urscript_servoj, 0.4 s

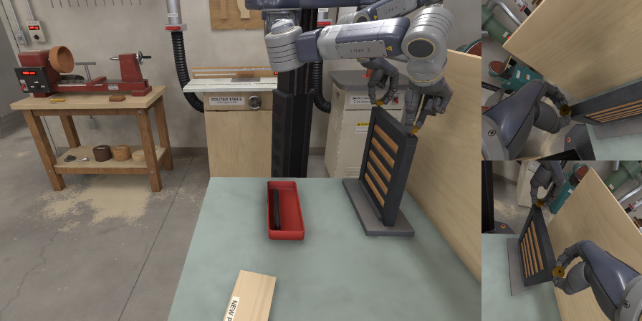R joints 27 86 -76 46 115 -95 -86, 570 -149 320, 0 0 -100, -31 95 0, 19, tips 15 27 124, 24 60 125, 7 62 125, -10 43 56, -22 42 51. L joints -18 111 -112 81 105 -109 163, 379 -38 319, -1 0 -100, -30 -95 0, 19, tips 16 -28 124, 24 -63 126, 6 -61 125, -10 -42 56, -22 -42 51. Torso joints 691. Base. Camera 973 -790 578, -80 37 -47, 44 90 -3
servoj([0.4679, 1.5081, -1.3341, 0.8037, 2.0100, -1.6645, -1.4988]) # right
rq_move(205) # right
set_thumb([0.015, 0.027, 0.124]) # right
set_index([0.024, 0.060, 0.125]) # right
set_middle([0.007, 0.062, 0.125]) # right
set_ring([-0.010, 0.043, 0.056]) # right
set_little([-0.022, 0.042, 0.051]) # right
servoj([-0.3124, 1.9312, -1.9606, 1.4122, 1.8294, -1.8946, 2.8511]) # left
rq_move(205) # left
set_thumb([0.016, -0.028, 0.124]) # left
set_index([0.024, -0.063, 0.126]) # left
set_middle([0.006, -0.061, 0.125]) # left
set_ring([-0.010, -0.042, 0.056]) # left
set_little([-0.022, -0.042, 0.051]) # left
set_torso([0.691])
set_base([0.000, 0.000, 0.0000])

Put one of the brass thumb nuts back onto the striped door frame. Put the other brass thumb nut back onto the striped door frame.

servoj([0.4583, 1.5073, -1.3339, 0.7884, 2.0078, -1.6656, -1.5049]) # right
rq_move(244) # right
set_thumb([0.017, 0.048, 0.118]) # right
set_index([0.022, 0.050, 0.122]) # right
set_middle([0.006, 0.052, 0.121]) # right
set_little([-0.021, 0.042, 0.051]) # right
servoj([-0.3092, 1.9283, -1.9619, 1.4091, 1.8249, -1.8929, 2.8452]) # left
rq_move(244) # left
set_thumb([0.018, -0.049, 0.117]) # left
set_index([0.022, -0.051, 0.122]) # left
set_middle([0.006, -0.053, 0.122]) # left
set_ring([-0.010, -0.043, 0.056]) # left
set_little([-0.021, -0.042, 0.051]) # left
set_base([0.000, 0.000, 0.0001])
